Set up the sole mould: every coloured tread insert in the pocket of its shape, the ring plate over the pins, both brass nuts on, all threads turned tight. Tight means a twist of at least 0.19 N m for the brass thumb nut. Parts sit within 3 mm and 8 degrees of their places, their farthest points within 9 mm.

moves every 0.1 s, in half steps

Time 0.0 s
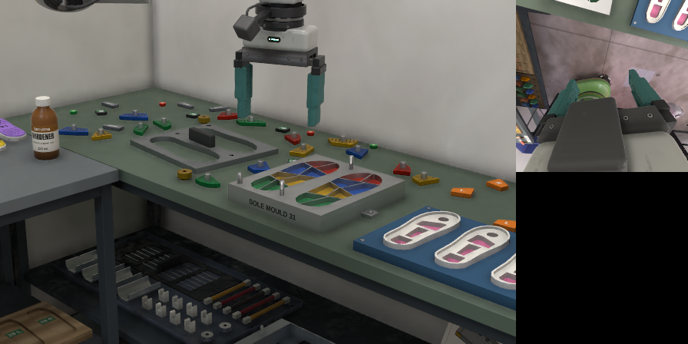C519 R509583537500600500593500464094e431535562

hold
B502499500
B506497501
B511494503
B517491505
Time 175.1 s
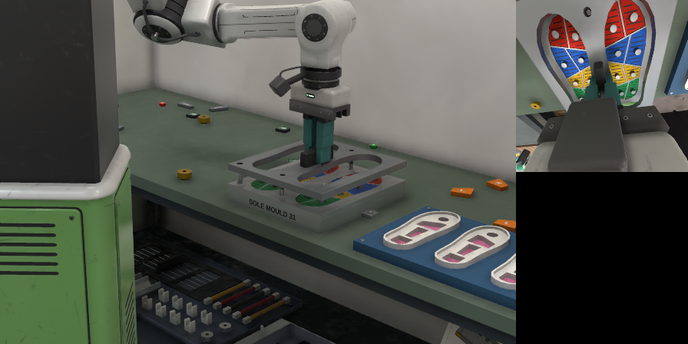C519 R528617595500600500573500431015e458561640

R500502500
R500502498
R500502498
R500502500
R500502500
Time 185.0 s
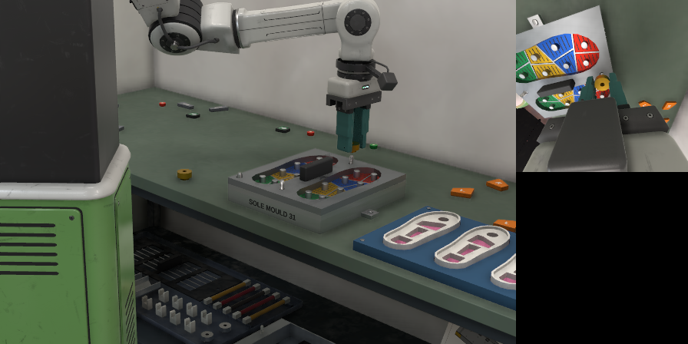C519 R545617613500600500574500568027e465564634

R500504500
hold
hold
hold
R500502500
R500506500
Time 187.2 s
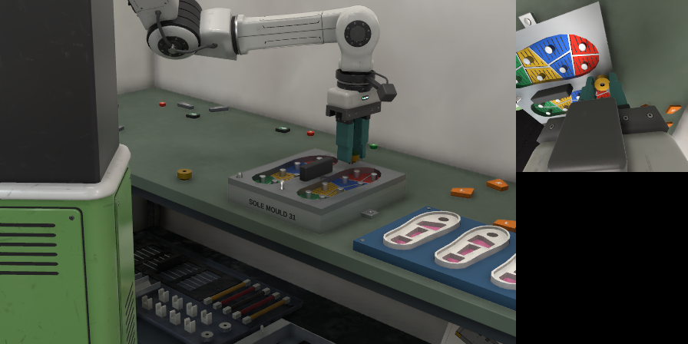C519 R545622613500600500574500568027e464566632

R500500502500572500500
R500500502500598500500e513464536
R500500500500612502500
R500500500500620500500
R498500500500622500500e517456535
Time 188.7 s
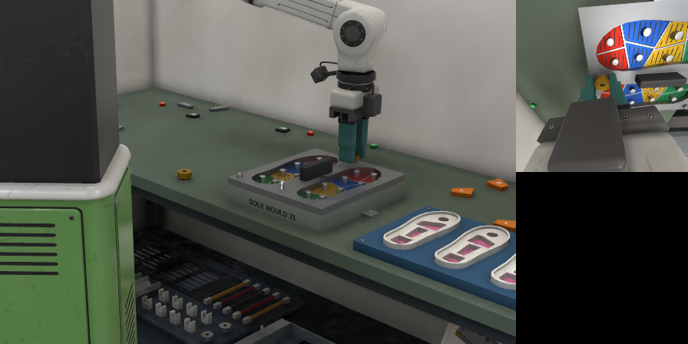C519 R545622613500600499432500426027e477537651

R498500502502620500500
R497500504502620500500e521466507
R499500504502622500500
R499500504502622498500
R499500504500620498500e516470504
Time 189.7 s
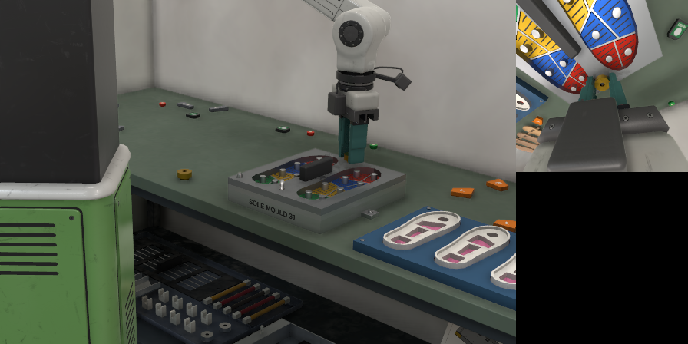C519 R545622613499600500469500595027e485523653

R502500502500520498500
hold
hold
hold
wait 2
R500498498500464500500
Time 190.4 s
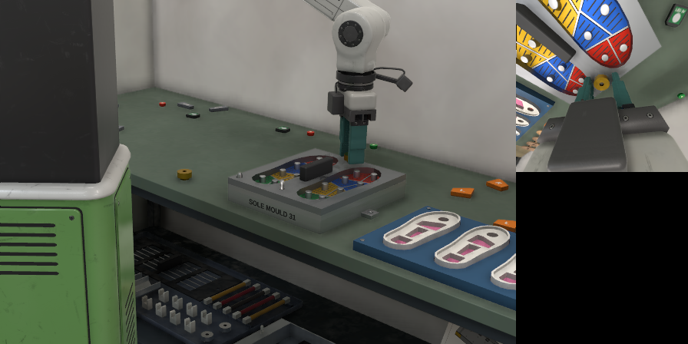C519 R545622613500600500478500597036e485523653

R500498500500428500500e494512499
R500500500500402500500
R500500500500388500500e488518500
R498500500500380500500
R500498498500380500500e486522498
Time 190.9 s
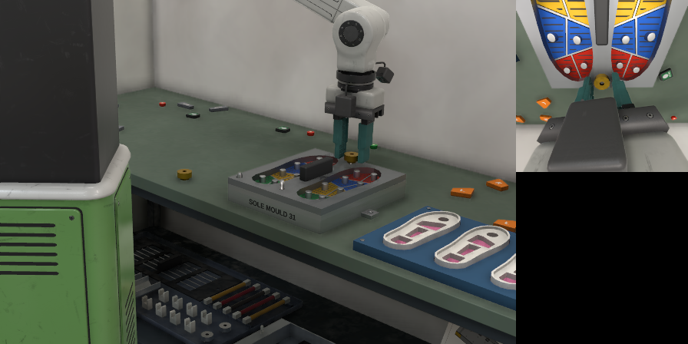C519 R545622613500600500411500545036e482528653

R500500498500380500500
R500500500500380500500e486526496
R500500500500380500500
R500500500500380500500
R500500500500380500500e483530491
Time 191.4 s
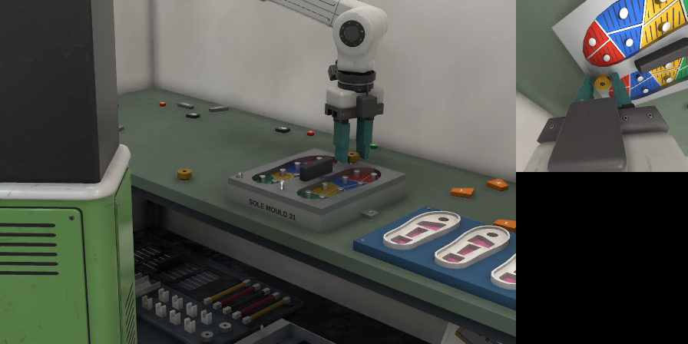C519 R545622613500600500419500442036e477536652

R500500500500380500500
R500500500500380500500e483530489
R498500500500378500500
R500498500500380500500
R500500498500380500500e484536483
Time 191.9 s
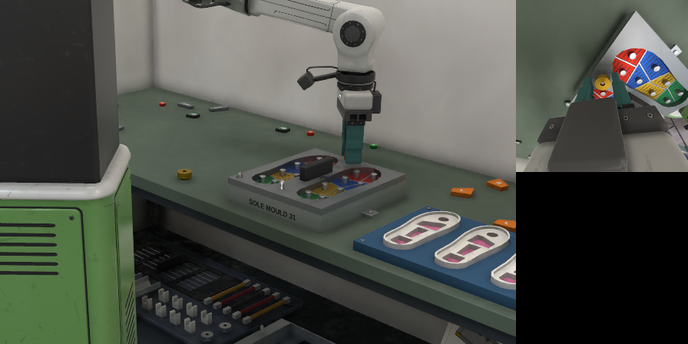C519 R545622613500600500515500401036e472545648

R500500500500380500500
R500500500500380500500
R500500500500380500500e484540475
R500500498500380500500
R500500500500380500500e485538469
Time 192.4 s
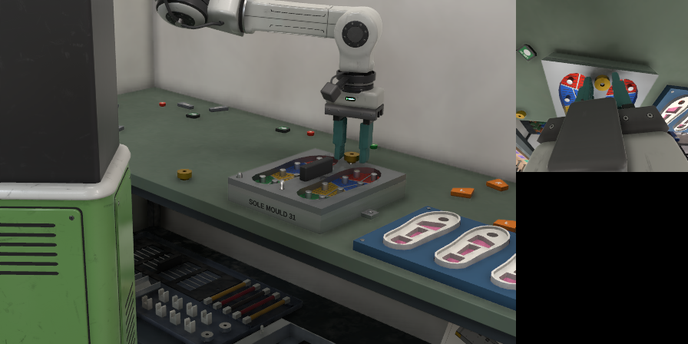C519 R545622613500600500595500468036e468555642

R498500500500380500500
R500500500500380500500e487538466
R500500498500386500464
R500498500502418500500
R500498500502454500500
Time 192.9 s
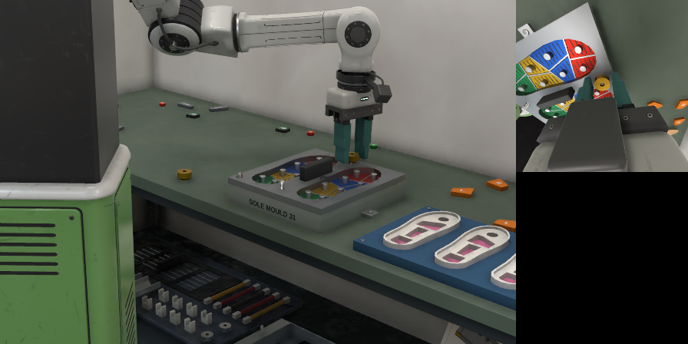C519 R545622613500600500578500562036e465565633

R500500500500482500500
hold
R500500500500500500500
hold
hold
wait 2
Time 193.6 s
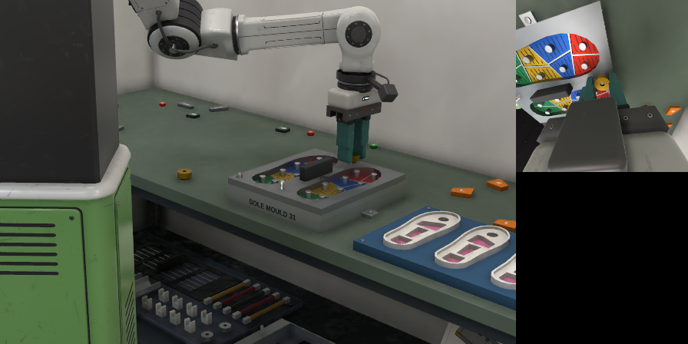C519 R545622613500600500573500568027e464566632

R500500500500534500500e503486517
R500500500500572500500
R500500500500600500500e511464534
R500500500500614500500
R500500500500618500500e516458537
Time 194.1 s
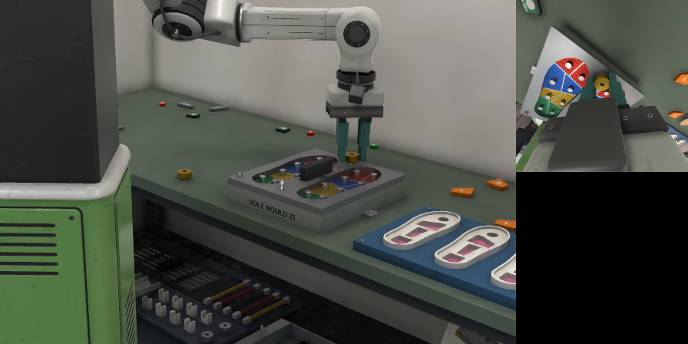C519 R545622613500600500600500499027e466559639

R500500500500620500500
R500500500500620500500e519456531
R500500500500620500500
R500500500500620500500
R500500500500620500500e519458523
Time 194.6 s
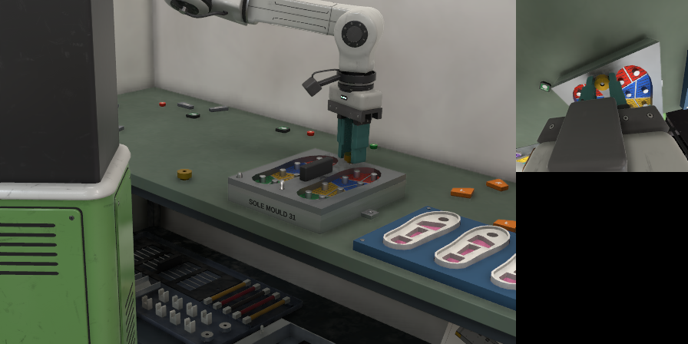C519 R545622613500600500545500411027e471548646

R500500500500620500500
R500500500500620500500
R500500500500620500500e520462515
R500500502500620500500
R500500502500620500500
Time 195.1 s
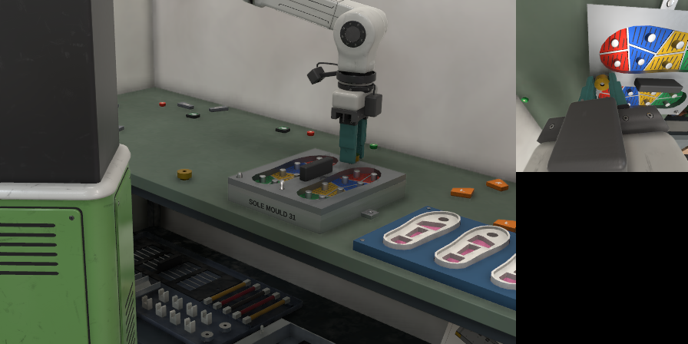C519 R545622613500600500441500419027e476538651

R500500502500620500500e519466509
R500500502500622500500
R500500502500622500500e517468507
R500500502500620500500
R500500502500620500500e518472503
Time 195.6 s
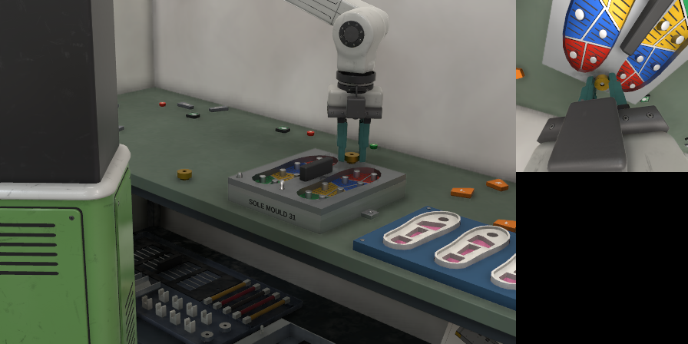C519 R545622613500600500401500516027e481530653

R500500502500620500500
R500500502500620500500e518474501
R500500502502620500500
R500500502502614500510
R500500502500582500500e510484500
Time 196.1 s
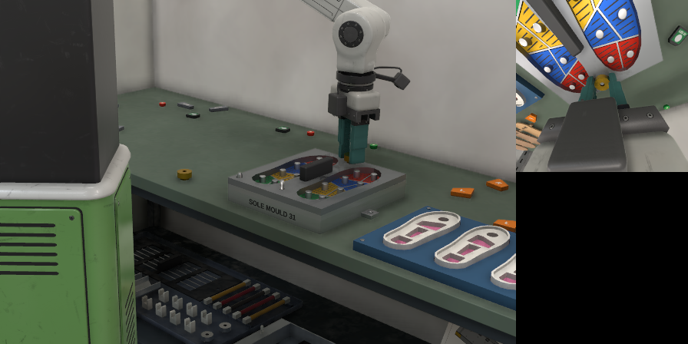C519 R545622613500600500465500593027e485524653

R500500502500546500500
R500500502502520500500
hold
hold
hold
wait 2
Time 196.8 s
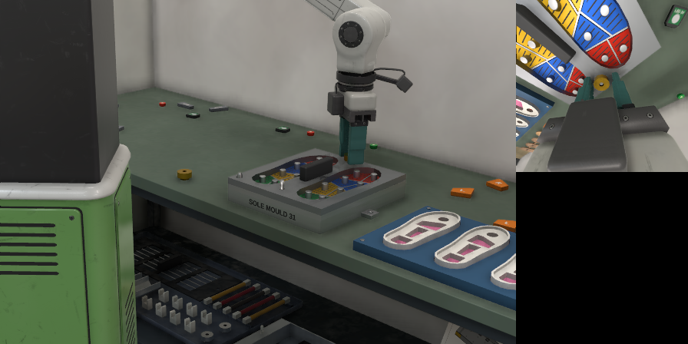C519 R545622613500600500478500597037e486522653

R500500498500466500500
R500500498500428500500
R500500500500400498500e486518502
R500498500500388498500
R500500500500382500500e486520500
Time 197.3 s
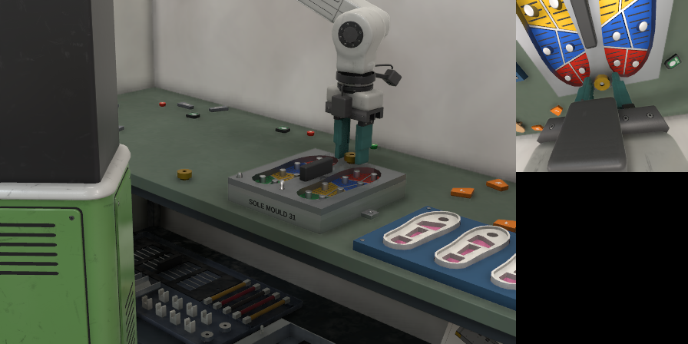C519 R545622613500600500423500564037e483526653

R500500500500380500500
R500500500500380500500e484524498
R500498500500380500500
R500500500500380500500e484526496
R500500500500380500500
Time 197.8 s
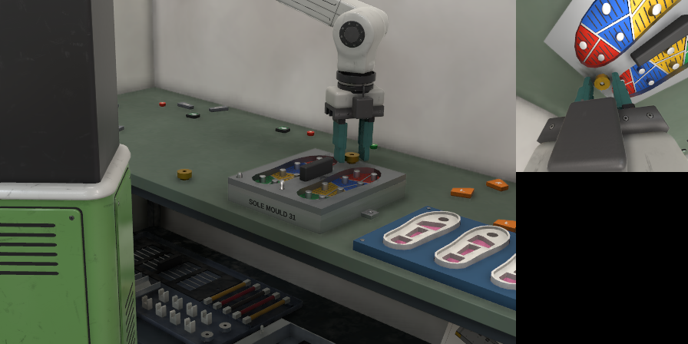C519 R545622613500600500408500461037e479533652

R500498500500380500500
R500500500500380500500e483532491
R500500500500380500500
R500500500500380500500
R500500500500380500500e482534485
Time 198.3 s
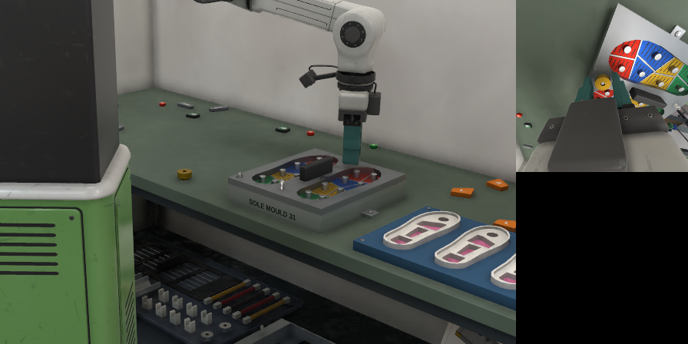C519 R545622613500600500493500400037e474542649

R500500498500380500500
R500500500502380500500e485536481
R500500500500380500500
R500498500500380500500e483538477
R500498498500380500500
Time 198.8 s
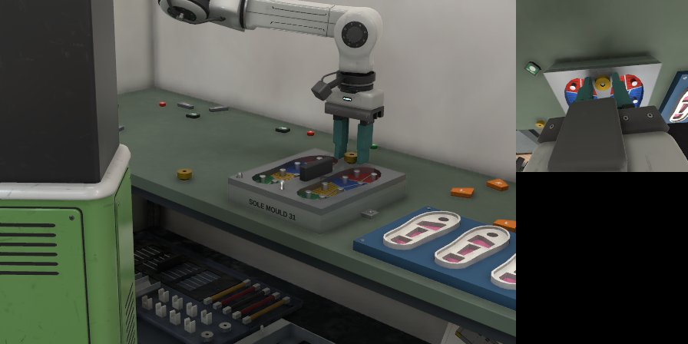C519 R545622613500600500585500448037e469552644

R500500500500380500500e484538471
R500500500500380500500
R500500500502380500500
R500500498502386500463e487538466
R498500500500418500500
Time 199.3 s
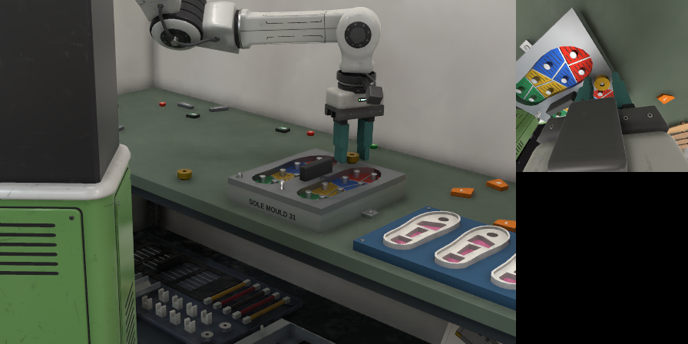C519 R545622613500600500586500551037e465563635

R500500500500454500500
R500500500500482500500
hold
R500498500
hold
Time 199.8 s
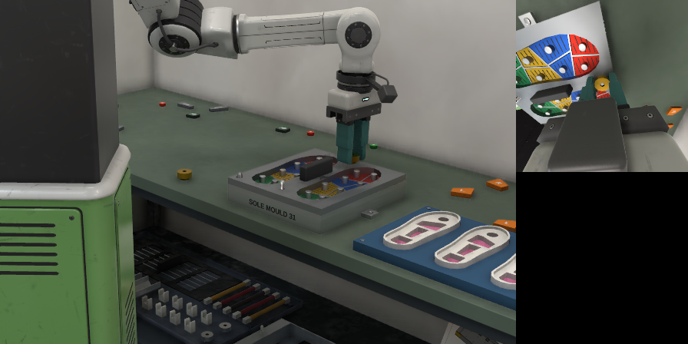C519 R545622613500600500573500568027e465565633

hold
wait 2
R500498500500534498500
R500498500500572498500e508474528
R500498500500600500500
R500498500500612500500e515458537
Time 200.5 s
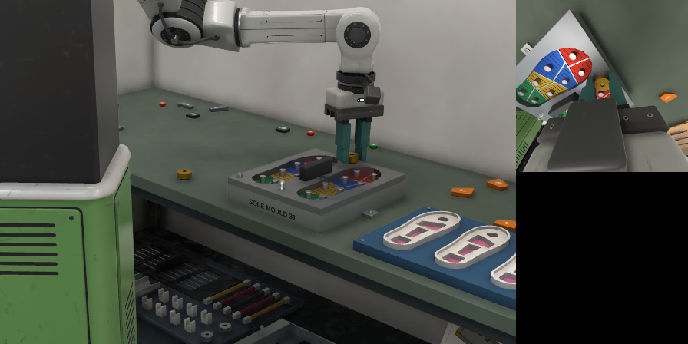C519 R545622613500600500596500530027e466561638

R500498500500618500500
R500498500500620500500e517458533
R500498500500620500500
R500498500500620500500e518458527
R500498500500620500500
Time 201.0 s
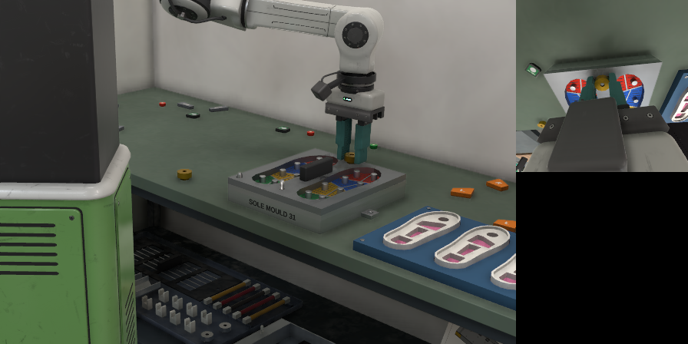C519 R545622613500600500571500429027e471550646

R498498500500620500500e519458523
R498498500500620500500
R498498500500622500500e518460517
R498498500500622500500
R498498502500620500500e518462513
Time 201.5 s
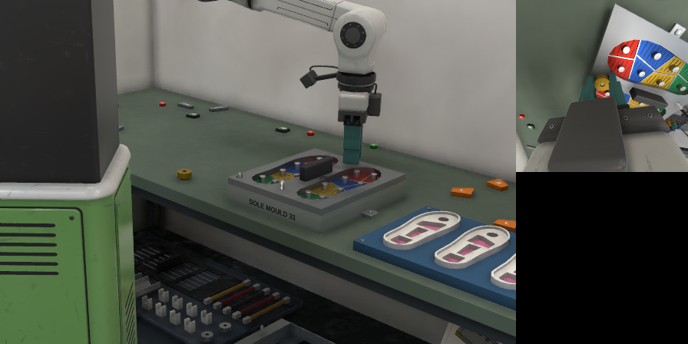C519 R545623613500600500469500405027e476540650

R498498502500620500500
R498498502500620500500
R500498502502620500500e519468507
R500498502502620500500
R500498502502620500500e519468505
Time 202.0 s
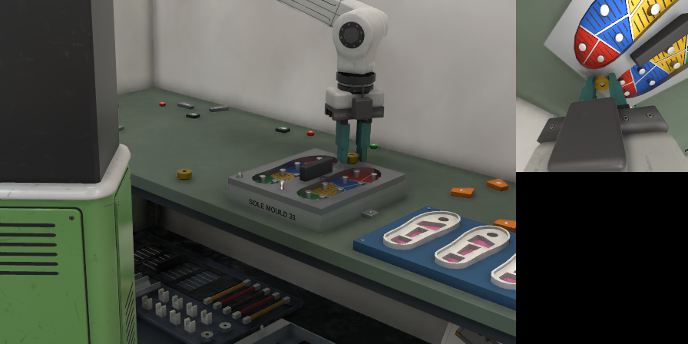C519 R545623613500600500404500474027e480532652

R500498502502620500500
R500498502502620500500e518470503
R500498502502620500500
R500498502502622500500e516474500
R502498502500616500510
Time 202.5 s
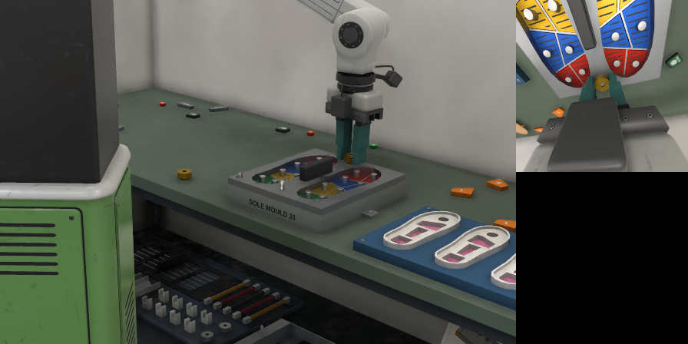C519 R545623613500600500441500581027e484525653

R502498502500582500500
R502498502502546498500e506488501
R502498502500520498500
hold
R500500498500500500500
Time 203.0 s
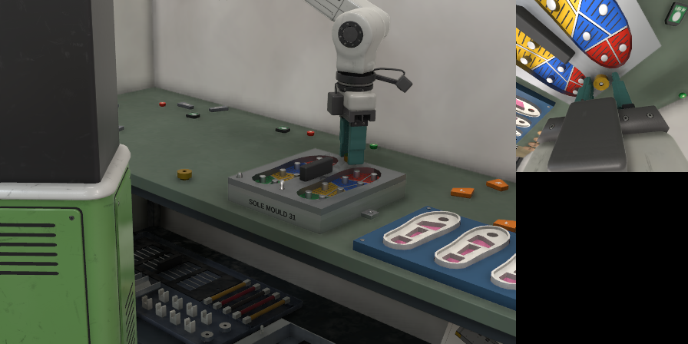C519 R545622613500600500479500598037e485523653

hold
hold
hold
hold
R500500500500464500500
R500500500500428500500e494508501
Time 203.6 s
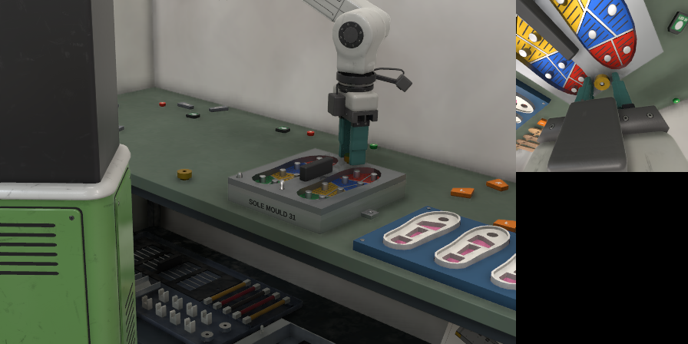C519 R545623613500600500463500593037e485523653

R498500500500402500500
R500498500500388500500
R500498500500380500500e486520500
R500500500500380500500
R500500500500380500500
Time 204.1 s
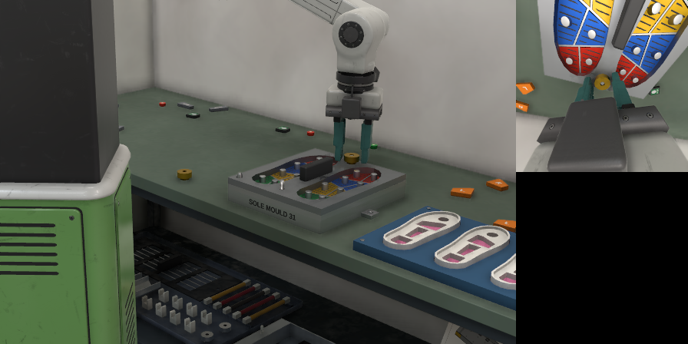C519 R545622613500600500404500526037e482528653

R498500500500378500500e486526496
R500500500500378500500
R500500500500380500500
R500500500500380500500e483530493
R500498500500380500500
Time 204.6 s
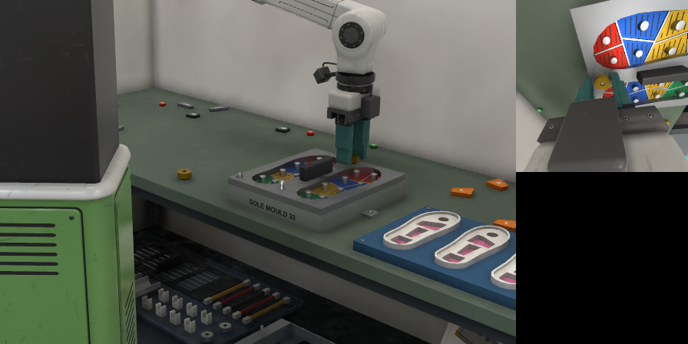C519 R545623613500600500433500426037e477536651

R500498500500380500500
R500500500500380500500e484534487
R500500500500380500500
R500500498500380500500e484534483
R498500498500380500500
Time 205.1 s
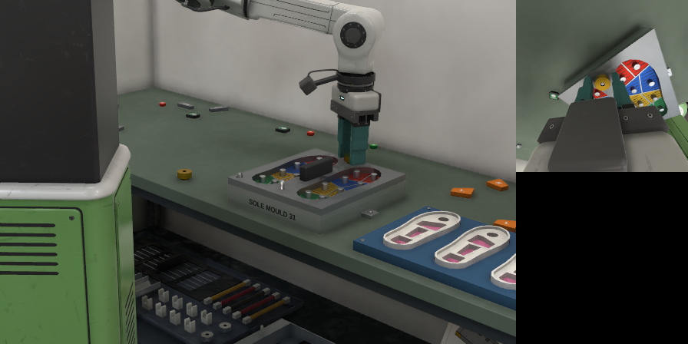C519 R545623613500600500545500411037e472545648

R500500500500380500500e483538479
R500500500500378500500
R500500500500378500500e484540475
R500500498500380500500
R500498500500380500500e485538469
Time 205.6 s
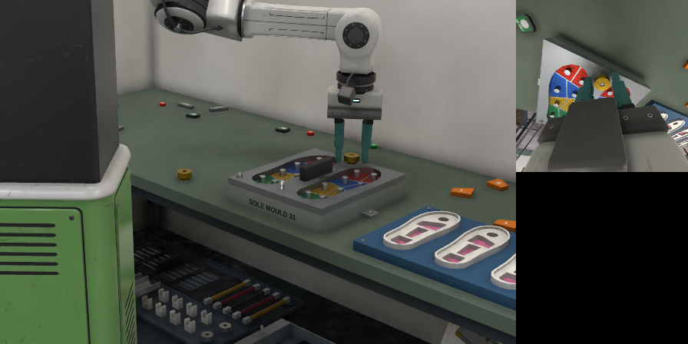C519 R545623613500600500600500500037e468556641

R500498500500380500500
R500500500500386500463
R500502500500418500500e490528474
R500500500502454500500
R500498500502482500500
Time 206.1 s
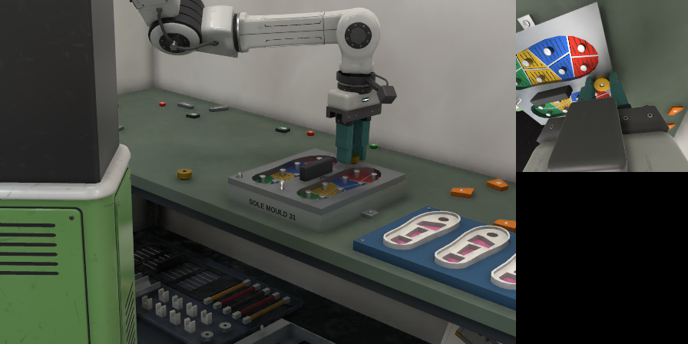C519 R545623613499600500574500568028e465564634

hold
R502498498500500498500
hold
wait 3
R502498498500536498500
R502498498500574498500e508474526
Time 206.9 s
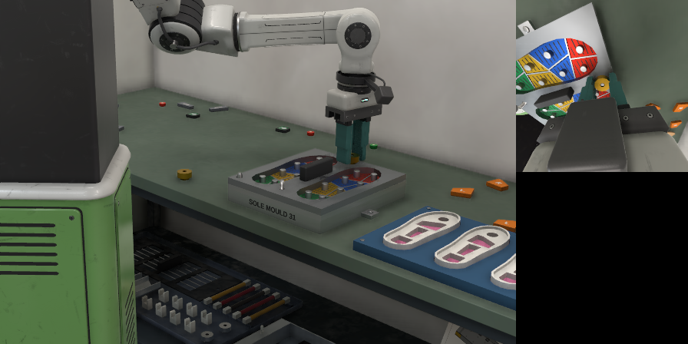C519 R545623613500600500583500555027e465564634

R502498498500600500500
R500498498500614500500e515458537
R500498498500620500500
R500498498500622500500e517456533
R500498498500622500500
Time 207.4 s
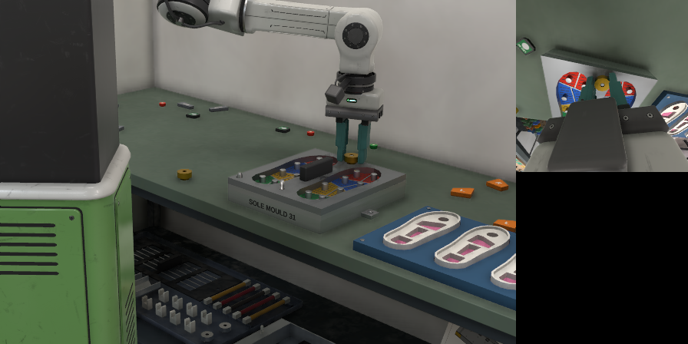C519 R545623613500600500590500456027e469553643

R498498498500620500500e518458527
R498498498500620500500
R498498500500622500500e519460521
R498498500500622500500
R498498500500620502500e520460517
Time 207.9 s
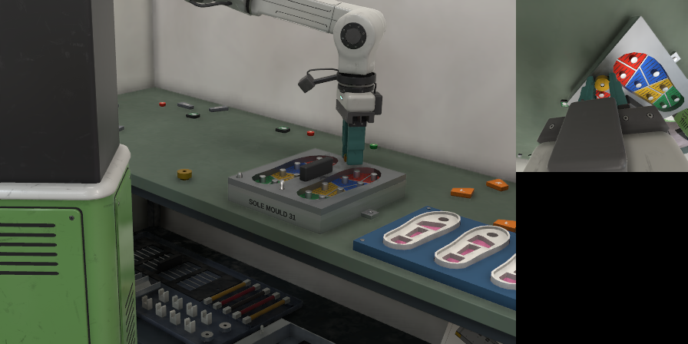C519 R546623613500600500501500400027e474543649

R498498500500620502500
R498498502500620502500e518462513
R498498502500620502500
R498498502500620500500e519466509
R498498502502622500500
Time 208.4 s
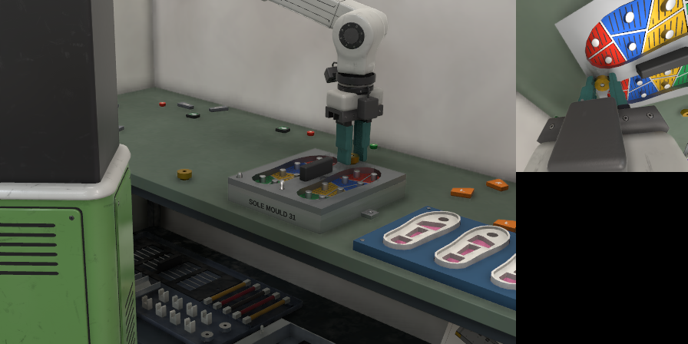C519 R545623613500600500411500454027e479534652

R497498504502622500500
R499498504502620500500e518472503
R499498504502614500500
R499498504502588500500e514476502
R499498504502558500500
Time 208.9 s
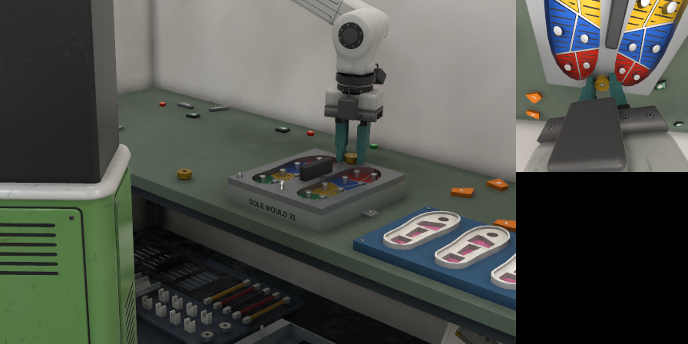C519 R545623612500600499411500545027e483528653

R501498504502544500500
R501498504502540500500
R501498504502540500500
R501498504502544500500e508486501
R502498502502572500500
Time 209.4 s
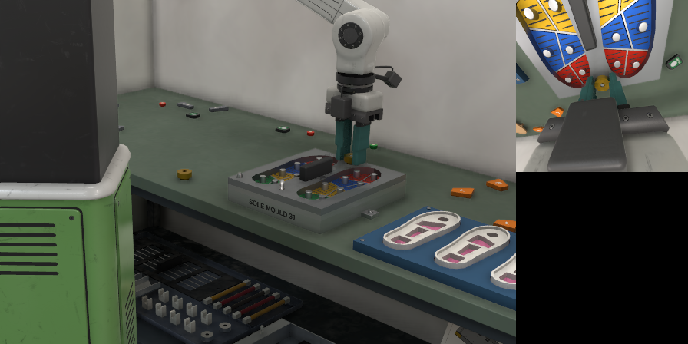C519 R545623613500600499436500577027e484525653

R502498502502596500510e512480500
R502498502502578498509
R502498502502546498500
R502498502500520500500
hold
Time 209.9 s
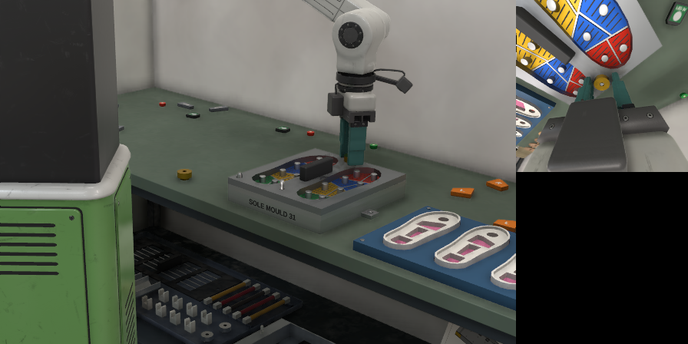C519 R545623613500600499480500598036e486523653

hold
hold
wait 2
R500500500502464500500e500500500
R500500500502428500500
R500500498500402500500e490514500
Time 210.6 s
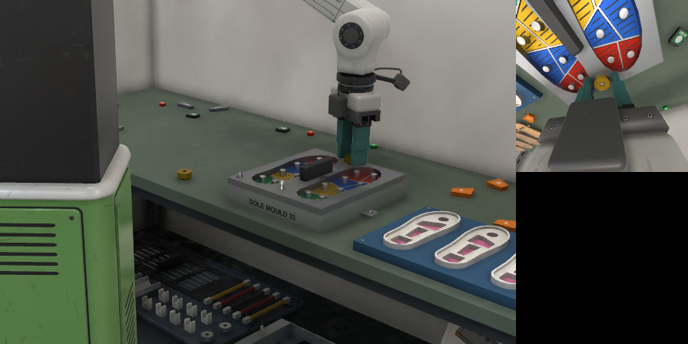C519 R545623613500600500448500586036e485524653

R500500500500388500500
R500498500500380498500e486522500
R500500500500378500500
R500500500500378500500e486524498
R498500500500380500500
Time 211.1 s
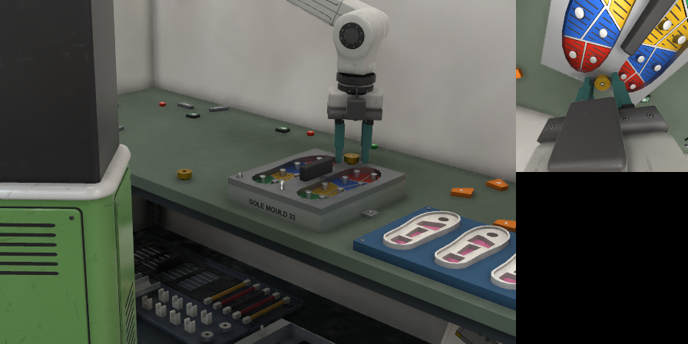C519 R545623613500600500400500505036e481530652

R500498500500380500500e482526497
R500500500500380500500
R500500500500378500500e485528494
R500500500500378500500
R500498500500380500500
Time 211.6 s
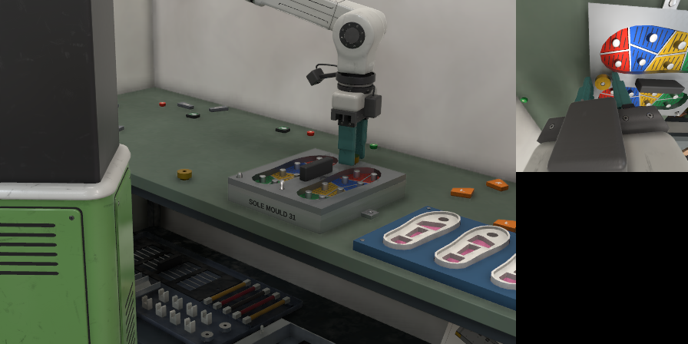C519 R545623613500600500460500408036e477537651

R498500500500380500500e484534487
R500500500500378500500
R500500500500380500500
R500500498500380500500e485536481
R500500500500380500500
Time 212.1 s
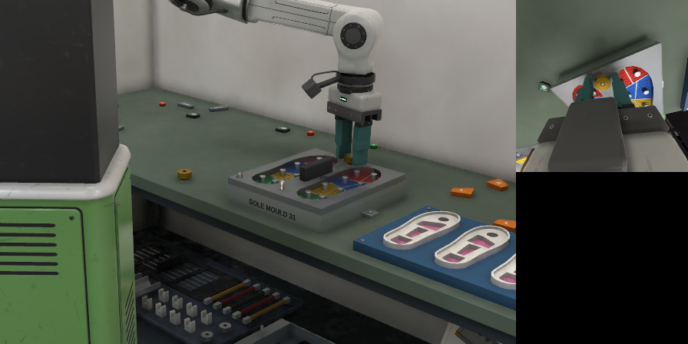C519 R545623613500600500564500423036e471547647

R500500500500378500500e483538477
R500500500500378500500
R500498498500380500500e484540471
R500498498500380500500
R500500500500380500500e485540467
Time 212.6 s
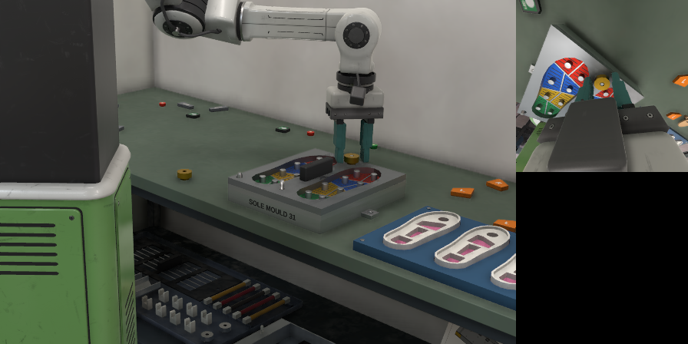C519 R545623613500600500599500512036e467558640

R500500500500386500464
R500500500502418500500
R500500500502454500500
R500500500500480500500e498502498
hold
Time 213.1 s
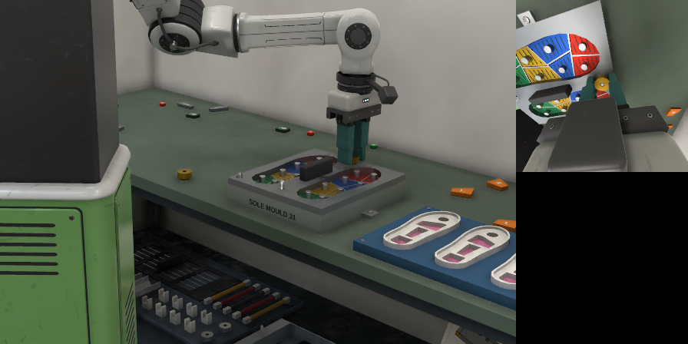C519 R545623613500600500573500569026e465564634

hold
hold
hold
R500498500500536500500
R500498500500572500500
R500498500500596500500e511466532
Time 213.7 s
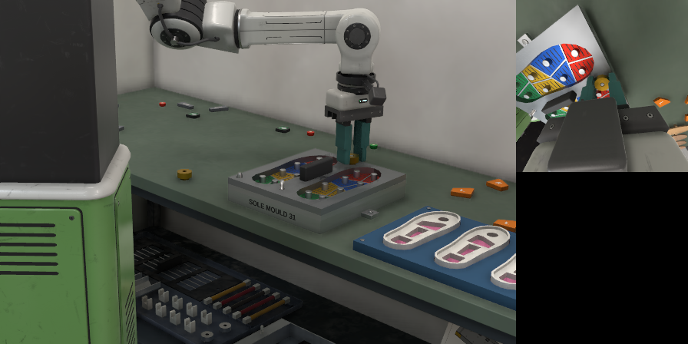C519 R545623613500600500591500542026e465562636

R500498500500608500500
R500500500500488500500
hold
hold
hold
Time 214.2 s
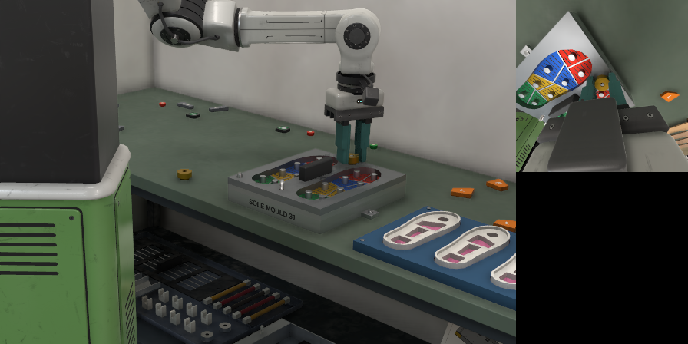C519 R545623613500600500593500537026e466561637

hold
R500500500500506500500
R500500500500514500500e503492509
hold
R500500500500506500500
hold
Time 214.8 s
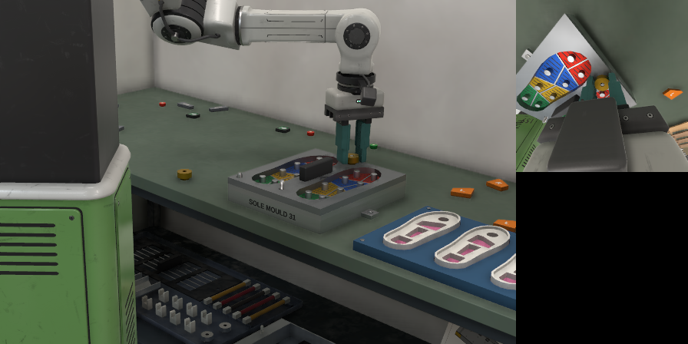C519 R545623613500600500595500532026e466560638

hold
R500500500500504500511
hold
hold
hold
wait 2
